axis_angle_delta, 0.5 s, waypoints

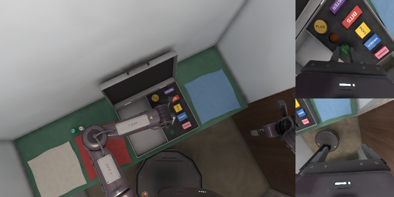R 388 -329 1134, 0 0 -100, 26 -97 0, 110. L 471 87 884, 19 -8 -98, -40 -92 -1, 31. Base. Camera 335 175 2110, 18 0 -98, 2 -100 0

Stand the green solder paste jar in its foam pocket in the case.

right position: 0.0 0.0 0.0
left position: 0.0 0.2 -0.3; gripper: 2.6
base: 0.0 0.0 0.0
